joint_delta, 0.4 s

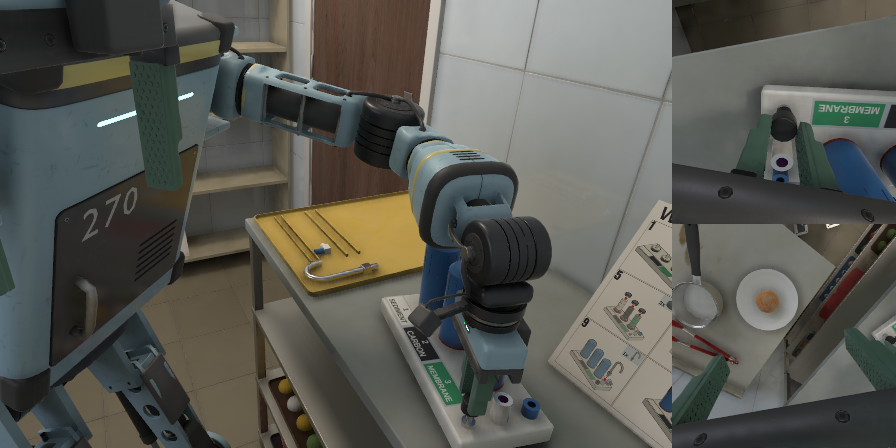R joints 15 134 31 119 140 -87 41, 320 -290 431, 0 0 -100, 0 100 0, 110. L joints 98 6 -93 65 -97 83 -100, 548 13 84, 0 1 -100, -35 94 0, 24. Torso joints 472. Base. Camera 500 -466 536, -25 86 -44, 95 30 4

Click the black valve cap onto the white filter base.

L491502497498494487497491 B500500500
